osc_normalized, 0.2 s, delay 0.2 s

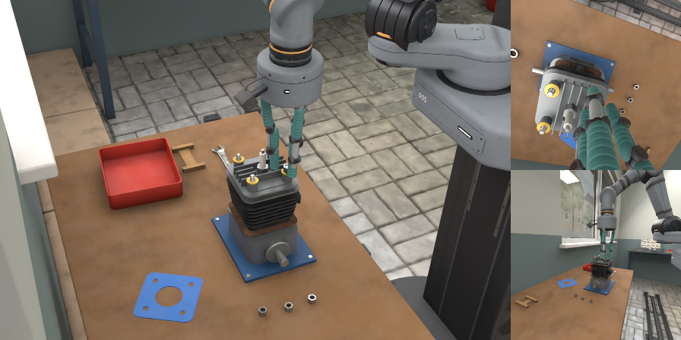R 479 52 197, 0 0 -100, -87 50 0, 26. Base. Camera 863 844 852, -30 -74 -61, -92 38 0

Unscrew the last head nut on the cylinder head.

[0.000, 0.000, 0.000, 0.000, 0.000, 0.000, 1.00, 0.000, 0.000, 0.000]
